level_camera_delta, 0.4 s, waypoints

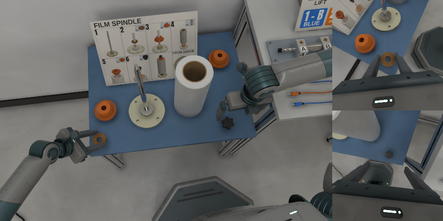R 243 884 303, 0 100 0, 98 0 18, 128. L -283 1037 250, 44 82 37, 65 0 -76, 55. Camera 1096, -1 94 34, 100 1 0

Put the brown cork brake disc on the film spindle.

R500500500 L534353533500500500495
